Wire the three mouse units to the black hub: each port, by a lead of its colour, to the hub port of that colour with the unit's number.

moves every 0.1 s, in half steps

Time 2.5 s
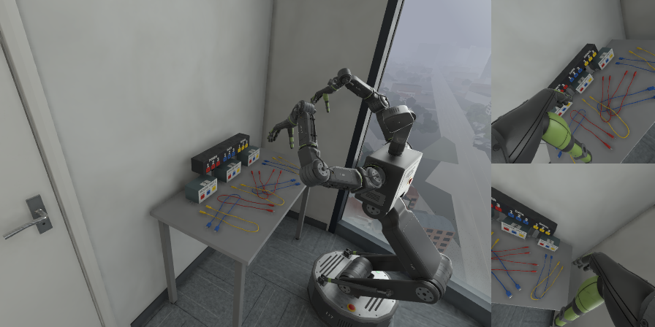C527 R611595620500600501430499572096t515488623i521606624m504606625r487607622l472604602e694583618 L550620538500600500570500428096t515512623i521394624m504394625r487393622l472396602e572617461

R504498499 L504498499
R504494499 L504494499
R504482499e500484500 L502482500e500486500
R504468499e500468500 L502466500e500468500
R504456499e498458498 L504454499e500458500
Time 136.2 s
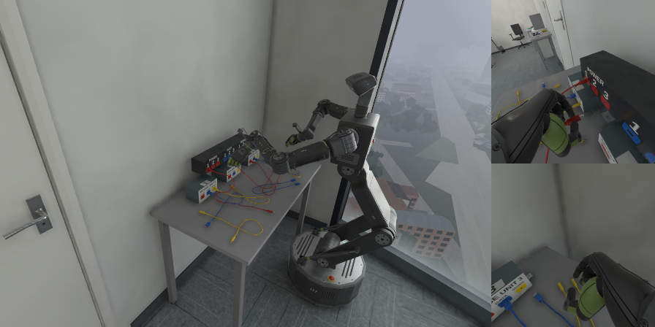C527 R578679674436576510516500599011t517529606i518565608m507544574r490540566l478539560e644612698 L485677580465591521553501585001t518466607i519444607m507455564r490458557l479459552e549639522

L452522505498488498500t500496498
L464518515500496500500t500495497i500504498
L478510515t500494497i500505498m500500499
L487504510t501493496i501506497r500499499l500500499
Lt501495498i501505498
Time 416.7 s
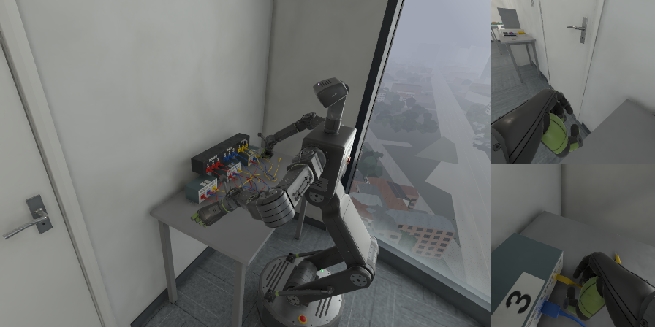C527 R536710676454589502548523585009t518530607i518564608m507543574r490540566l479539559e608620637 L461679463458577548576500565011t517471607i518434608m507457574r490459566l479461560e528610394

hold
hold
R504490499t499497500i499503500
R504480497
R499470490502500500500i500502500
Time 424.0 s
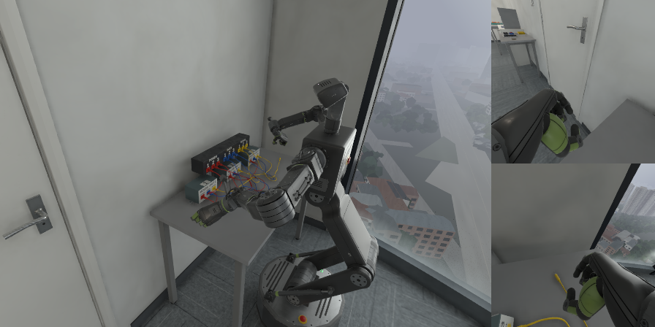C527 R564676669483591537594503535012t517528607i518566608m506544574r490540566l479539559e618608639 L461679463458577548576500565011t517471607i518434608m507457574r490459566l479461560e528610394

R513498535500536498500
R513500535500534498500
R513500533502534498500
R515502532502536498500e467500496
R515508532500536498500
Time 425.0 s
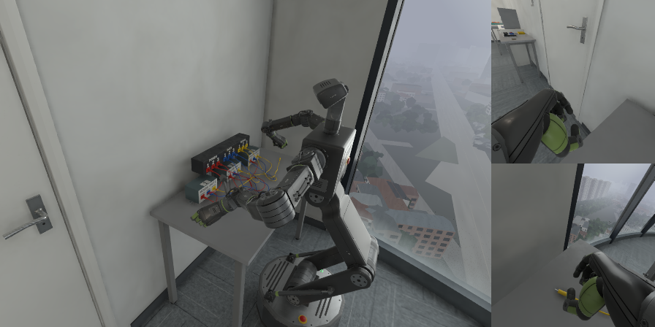C527 R569689684507591540598500482012t517528607i518566608m506544574r490540566l479539559e600617636 L461679463458577548576500565011t517471607i518434608m507457574r490459566l479461560e529611394

R504566499
R502562500
R500554498
R500540498
R502524500
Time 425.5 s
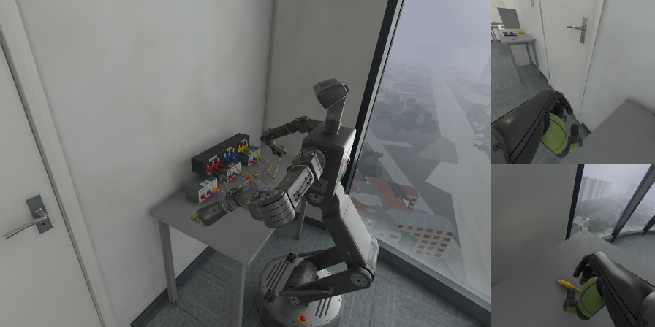C527 R569705684507591540598500482012t517528607i518566608m506544574r490540566l479539559e595626634 L461679463458577548576500565011t517471607i518434608m507457574r490459566l479461560e529611394

hold
R502500500
hold
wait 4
R506504503t500501499i500498499
R513514506500502500500t501506498i501494498m500500498r500501498l500500498
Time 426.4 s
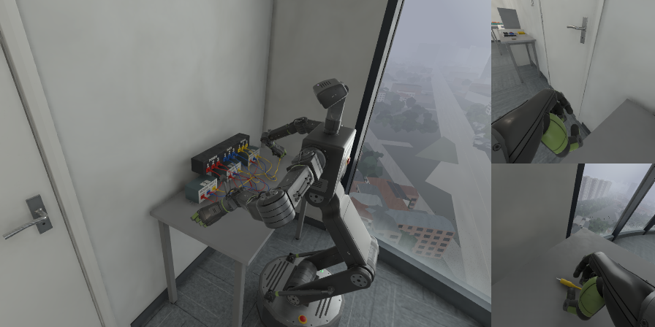C527 R570707685507591540598500482012t517528606i518566608m506544574r490540566l479539559e595627633 L461679463458577548576500565011t517471607i518434608m507457574r490459566l479461560e529611394

R520526511t500502499i500497499m501500500r500501500l500499500
R520532515500502500500t501507498i501493498m500500498r500500498l500500498
R514534512t500498501i500502501m500500502r500500501l500500501
R507528505
R502518500i499504502m500500502
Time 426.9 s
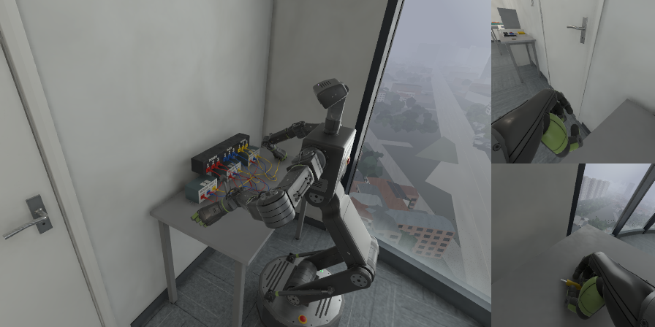C527 R573716688508591540598500481007t518532606i518563607m506544574r490540565l478539559e592634631 L461679463458577548576500565011t517471607i518434608m507457574r490459566l479461560e529611394

R502512498500500502500
hold
hold
R500506500t499499501
hold
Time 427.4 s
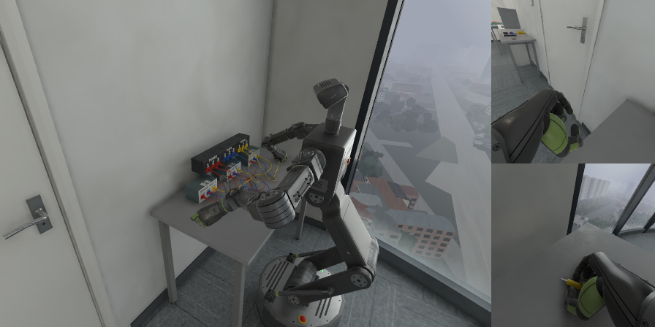C527 R573717688507591540598501480008t518530606i518564607m506544574r490541566l478539559e592635630 L461679462458577549576500565011t517471607i518434608m507457574r490459566l479461560e529611394

hold
R500504500t499504501i500496501
R500502500
Rt500504501
Ri501495500
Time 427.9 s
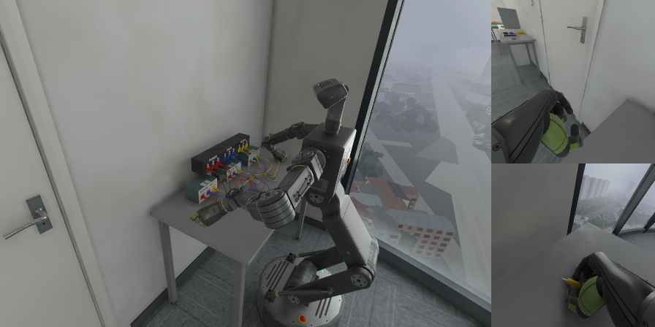C527 R573716688507591540598501481003t518534606i518560608m506544574r490541566l478539559e591635630 L461679462458577548576500565011t517471607i518434608m507457574r490459566l479461560e529611394

Rt500502500i501495500
R504502499
R504498499t500499499i500499499
R504490499t500502498i500497498m500500498r500500499l501500499
R504468499504500499500t500506496i501495496m500500497r500500497l501500497
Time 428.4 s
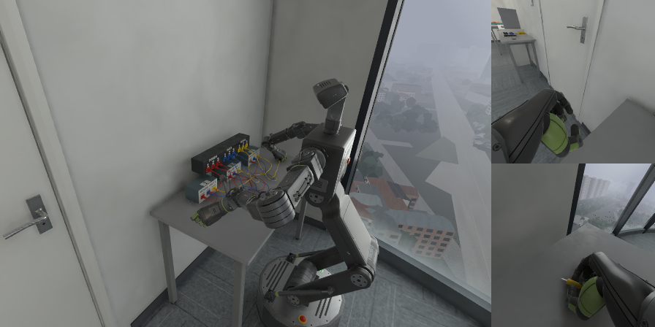C527 R573715688507591540598501481001t518534606i519557607m506544573r490541565l479539559e592634631 L461679463458577548576500565011t517471607i518434608m507457574r490459566l479461560e529611394

R502444498508500499500t500503498i500497498m500500497
R504420497512500496500t500503499i500497499m500500497r500500497
R502404498516500496500t500502500m500500497r500500497l500500498
R502396498518502496500t500503499m500500497l500500498
R500396498518500496500t501504499i501496499m500500497r500500497l501501498
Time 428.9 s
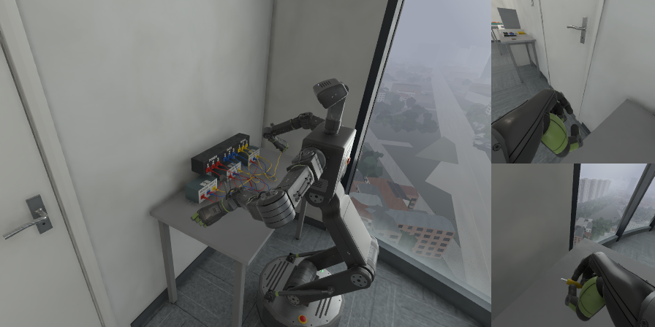C527 R573691688510585552598501480000t518535606i519556607m506544569r490540561l479539555e601620636 L461679463458577548576500565011t517471607i518434608m507457574r490459566l479461560e529611394

R493400491518492498500t501505498i501495498m500500497r500500497l501501498
R485406480514484500500t501506497m500500497l500501498e533448506 Le498500500
R476428469508474503500t501507497i501494497m500500497r500501498l500500498
R469452464503468506500t501508496i501493496m500500497r500501498l500501498
R466474460499466504500m500501498
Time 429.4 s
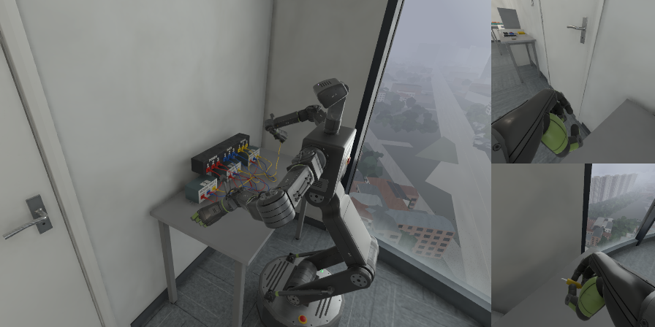C527 R567672681495580560600505502000t518536606i519556607m506544564r490541557l479541552e611608638 L461679463458577548576500565011t517471607i518434608m507457574r490459566l479461560e528610394

R464486461495464505500m500501498r499501499l500501499
R465496463493464505500t500505498i501495498r499501499
R467502464493464505500t500503499i501497499r499502499
R465504463491464505500m500500501r500501500
R465504463491464505500l500500501
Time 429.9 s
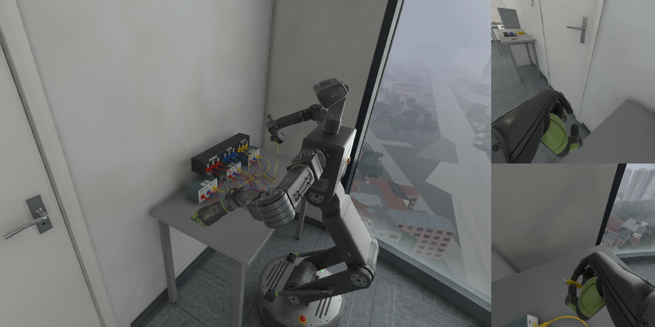C527 R556672669472583548593510535000t518535606i519556608m506545563r490543556l478541551e615606639 L461679463458577548576500565011t517471607i518434608m507457574r490459566l479461560e528610394

R465504463490464503500i500496498
R465506464490464503500
R465506464488464502500
R465504464488464502500
R463504465490464501500e496492499
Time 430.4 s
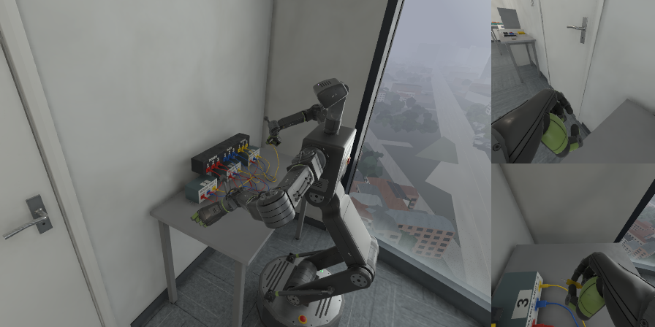C527 R546674658458586528576516563000t518535606i519556608m506545564r490543557l478541552e617606639 L461679463458577548576500565011t517471607i518434608m507457574r490459566l479461560e528610394

R463506465490464499500
R463504465490464499500
R457506468490464499500
R449512481492468499500
R441516494494472499500
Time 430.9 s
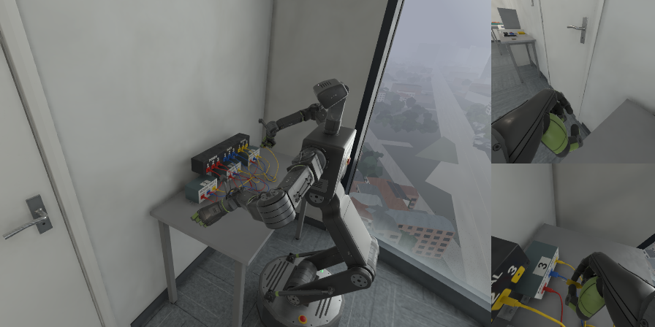C527 R533677650454588506552521583000t518535606i519556608m506545564r490543557l478541552e613605638 L461679462458577548576500565011t517471607i518434608m507457574r490459566l479461560e529611393

R441518510496482499500
R449516523t501504498
R457514526t501505498i501495498
R463512523t501504498i501496498l500500499
R474508518
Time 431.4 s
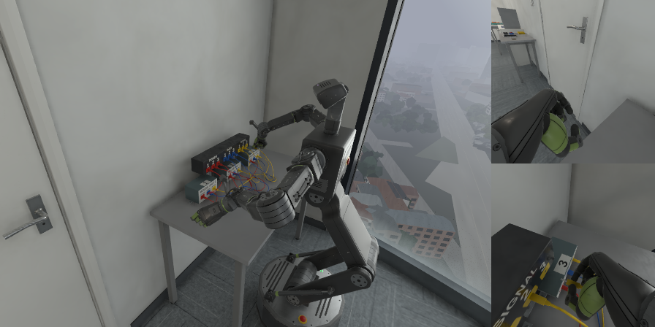C527 R519681655454589502548522585000t518535606i519556608m506545564r490543557l478542552e602607637 L461679463458577548576500565011t517471607i518434608m507457574r490459566l479461560e529611394

R485504510l501500500
R495500505
hold
hold
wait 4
R499498504
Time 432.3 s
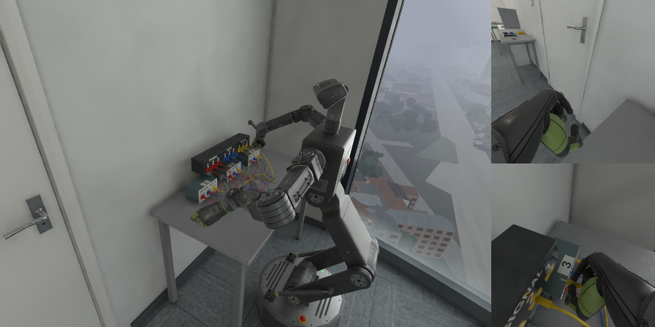C527 R518682656454589503548522585000t518535606i519556608m506545564r490543557l479541552e599608636 L461679462458577548576500565011t517471607i518434608m507457574r490459566l479461560e529611393

R493498507500502500500
R486500512
R480500515500504500500
R482500515
R487498510
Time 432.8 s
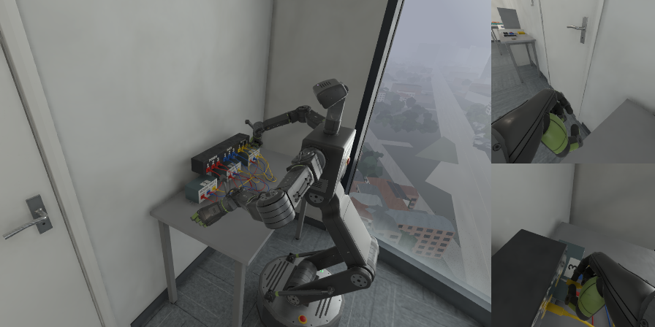C527 R513682659454589504550522584000t518535606i519556608m506545564r490543557l479541552e595609635 L461679463458577548576500565011t517471607i518434608m507457574r490459566l479461560e529611393

R493496507
R495496505
R496496503e492494497
R496496503
Rt501505498
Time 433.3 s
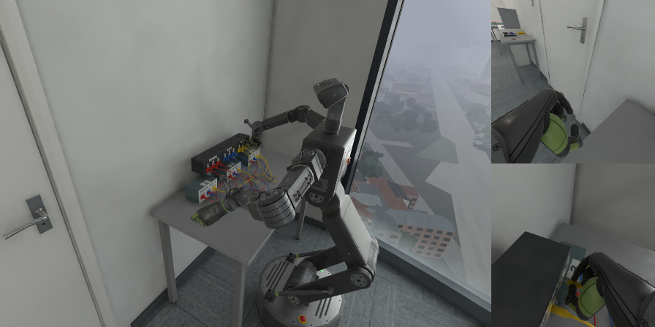C527 R512682660455589504550522584000t518535606i519556608m506545564r490543557l479541552e593608634 L461679463458577548576500565011t517471607i518434608m507457574r490459566l479461560e529610394

Ri501495497
Rt502506498i501494497
Rt502507497i501493496m500500499r500500499l500500499
R500496502t502509496i501492495
R503496504
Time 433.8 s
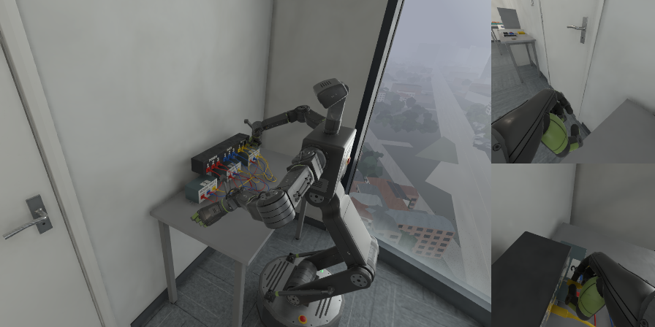C527 R512682660454589504550522584000t518535606i519556608m506545563r490543556l478541551e593608634 L461679462458577548576500565011t517471607i518434608m507457574r490459566l479461560e529611394

R505496505
hold
hold
hold
Rt503515492i503486491m500500501r500500501l500500501
Rt504523486i505480485
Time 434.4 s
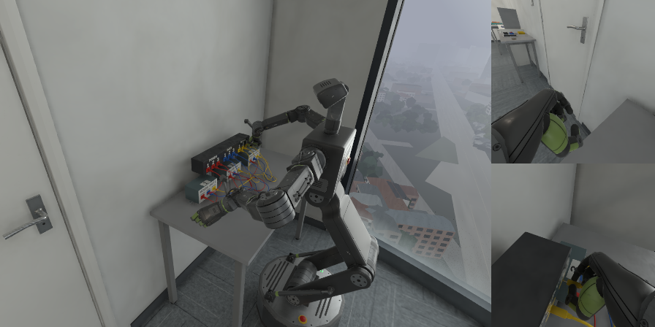C527 R512681660454589504549522584000t517535606i519555608m506545563r490543556l478541551e593608634 L461679462458577548576500565011t517471607i518434608m507457574r490459566l479461560e529611394

R501496504500502502500t504525484i505478483
R497496505500504502500t505525483r500500499
R493496507500504500500i506477482m500500499
R489496510i506477481l500500499
R485496510
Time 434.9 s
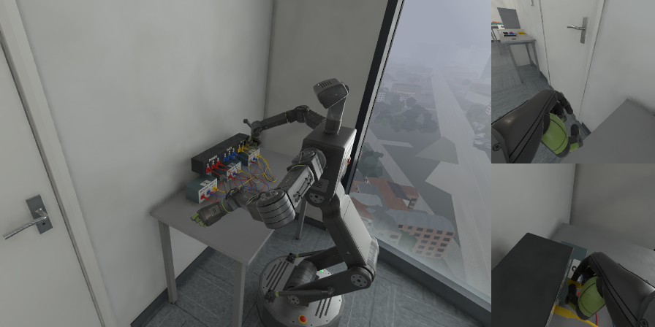C527 R511681660455589504551522583000t518536606i519555608m506545563r490543556l478541551e591609634 L461679462458577549576500565011t517471607i518434608m507457574r490459566l479461560e529611394

R486494512500502502500
R486494512 L500498502
R486494512
hold
hold
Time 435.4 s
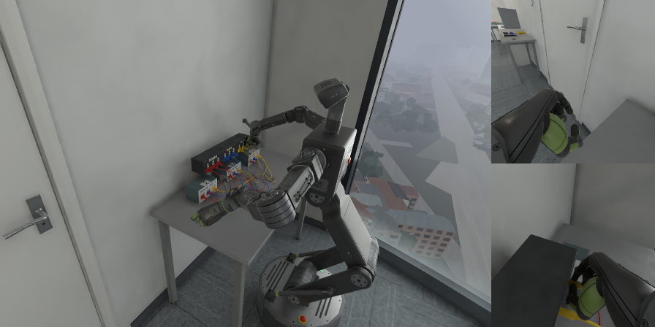C527 R509681661454589505552522583000t517536606i519555608m506545563r490542556l478541551e589609633 L461679462458577549576500565011t517471607i518434608m507457574r490459566l479461560e529611394

R493494507
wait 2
R496496503t504519488i504482486
R502498500t501507496i501493496
R502498498t500499500i500501500
R502500498t500497500i500503500
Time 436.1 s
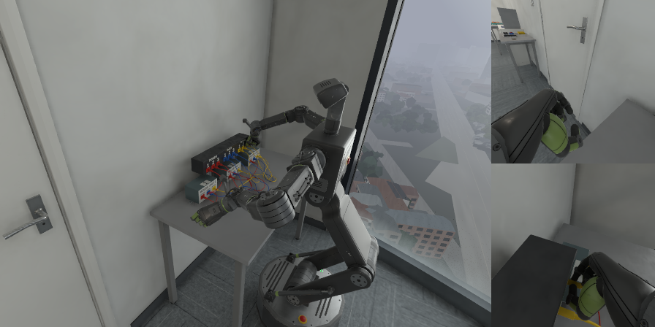C527 R509681661454589505552522583000t517536606i518556608m506545563r490542556l478541551e590609633 L461679463458577548576500565011t517471607i518434608m507457574r490459566l479461560e528611394

R505500495500498500500t500494501i500505500
R513500492t500491501i499509499m500499505r500500503l501499504
R521500489500496500500t501495500i499508499m500499506r500499504l501499503
R525500489500494500500t501499500i499504500m500500506r500498507l501498506
R523500489m500500506r500499504l500499503
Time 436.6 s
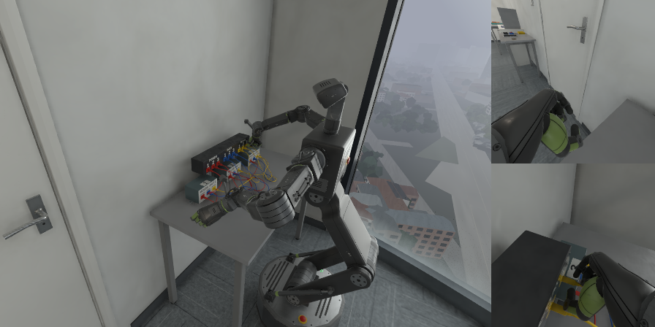C527 R512682659454589504549522584011t517529607i518566608m506544568r490541560l478540554e594608635 L461679463458577548576500565011t517471607i518434608m507457574r490459566l479461560e529611394

R517500492500498500500t500501500i500498500m500500506r500500504
R510500497500498500500r500500502l500500502
R504498499r500500502
Rr500500502
Rr500500502l501500502
hold
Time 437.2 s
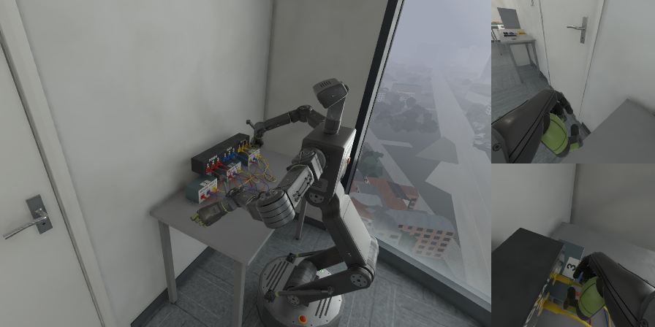C527 R515682658454589503548522585009t517530607i518564608m507544574r490541565l479539559e596608635 L461679463458577548576500565011t517471607i518434608m507457574r490459566l479461560e529611394

Rr500499501
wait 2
R507496495t499490500i499510500
R517492490
R532486481502500500500
R547478473506500497500
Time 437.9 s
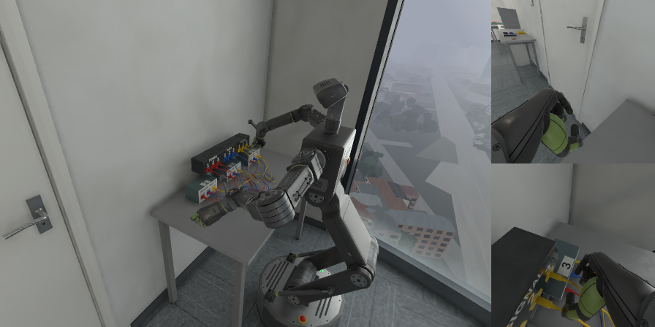C527 R519680655454589504548521585024t516520607i517574608m506544574r490540566l479539560e600607636 L461679463458577548576500565011t517471607i518434608m507457574r490459566l479461560e529611394

R563468461511500492500
R578464451515500490500t500499500e549474505
R586466448511500492500
R588470447
R584476450
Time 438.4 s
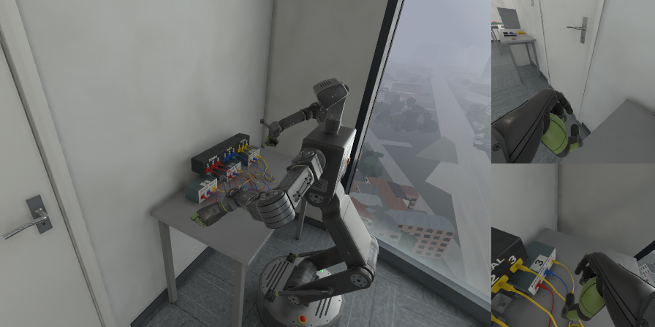C527 R541671643459590512549511587025t516519607i517574608m506544574r490540566l479539560e615603638 L461679462458577549576500565011t517471607i518434608m507457574r490459566l479461560e529611394

R577480455
R556486466
R533492479
R515496492
hold
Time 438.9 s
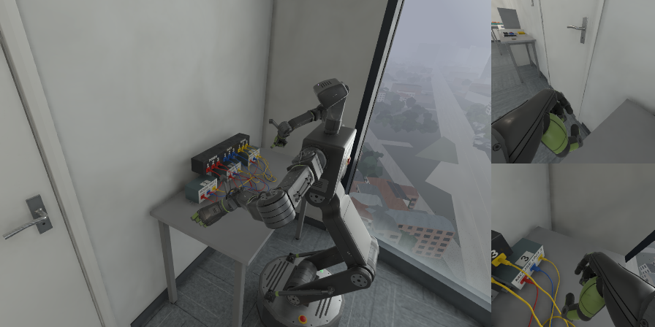C527 R552669637459590512549511587025t516519607i517574608m506544574r490540566l479539560e626604638 L461679462458577548576500565011t517471607i518434608m507457574r490459566l479461560e529611394

R500498500
hold
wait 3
R500500500
hold
hold
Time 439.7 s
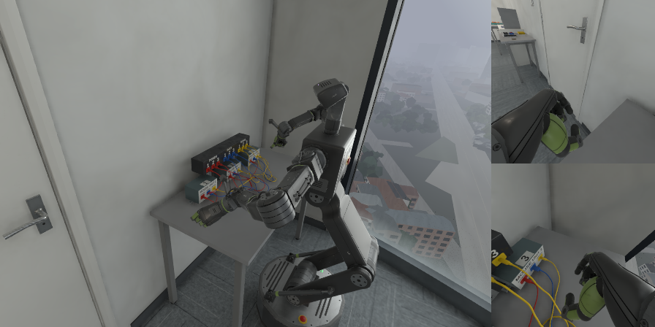C527 R552669637459590512549511587025t516519607i517574608m506544574r490540566l479539560e625604638 L461679463458577548576500565011t517471607i518434608m507457574r490459566l479461560e529611394

hold
hold
hold
hold
hold
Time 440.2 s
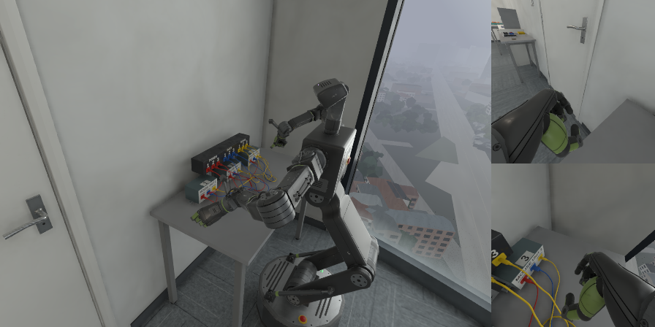C527 R552669637459590512549511587025t516519607i517574608m506544574r490540566l479539560e625604638 L461679463458577548576500565011t517471607i518434608m507457574r490459566l479461560e529611394

hold
hold
hold
hold
hold
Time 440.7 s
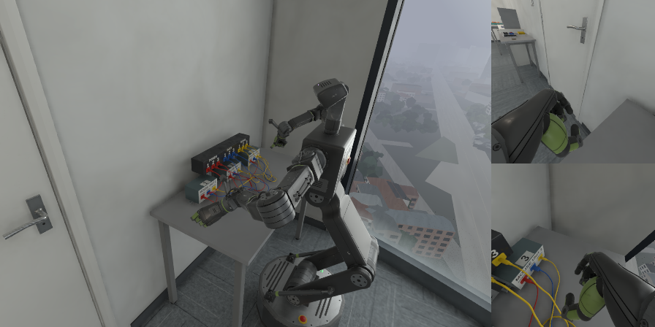C527 R552669637459590512549511587025t516519607i517574608m506544574r490540566l479539560e625604638 L461679463458577548576500565011t517471607i518434608m507457574r490459566l479461560e529611394

done
